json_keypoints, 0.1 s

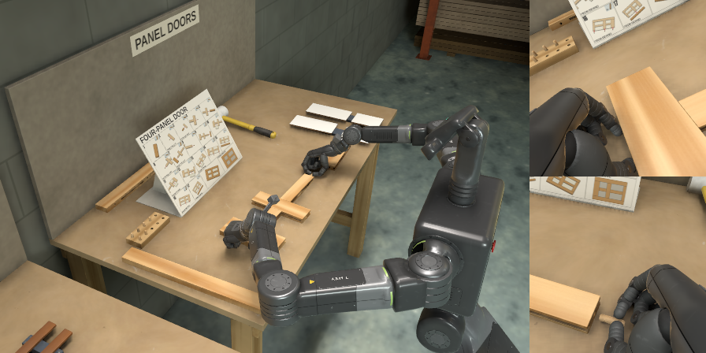R 553 -398 -1, 5 49 -87, 99 -10 0, 0, tips 18 36 106, 19 53 108, 7 44 67, -10 42 60, -21 41 54. L 583 65 17, -2 -31 -95, -100 8 0, 17, tips 15 -24 125, 15 -69 125, 6 -43 75, -10 -40 66, -21 -39 60. Base. Camera -14 1115 1100, 37 -74 -57, -89 -46 1
{"right": {"points": [546.5, -456.5, 103.8, 542.9, -397.0, -0.9, 562.8, -399.1, -0.8], "thumb": [17.6, 35.6, 106.2], "index": [19.4, 53.5, 107.7], "middle": [6.6, 44.3, 67.1], "ring": [-10.1, 41.6, 59.6], "little": [-21.2, 40.5, 53.7]}, "left": {"points": [585.9, 102.4, 130.6, 564.6, 66.6, 16.6, 601.5, 63.8, 16.5], "thumb": [15.1, -24.3, 124.8], "index": [15.0, -69.3, 125.5], "middle": [6.4, -43.4, 74.5], "ring": [-9.5, -40.4, 66.4], "little": [-21.3, -38.8, 59.6]}, "base": [0.0, 0.0, 0.000]}

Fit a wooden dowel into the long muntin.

{"right": {"points": [547.8, -453.4, 106.7, 543.0, -395.1, 1.5, 563.5, -397.0, 1.4], "thumb": [17.7, 37.8, 105.1], "index": [19.3, 49.8, 105.6], "middle": [6.6, 44.4, 67.6], "ring": [-10.2, 41.5, 59.6], "little": [-20.8, 40.6, 53.8]}, "left": {"points": [586.4, 104.5, 130.5, 565.1, 68.8, 16.4, 601.9, 66.0, 16.4], "thumb": [16.1, -24.4, 124.0], "index": [14.5, -69.2, 125.5], "middle": [6.3, -43.4, 74.6], "ring": [-9.5, -40.5, 66.5], "little": [-21.2, -39.0, 59.4]}, "base": [-0.1, 0.0, 0.000]}
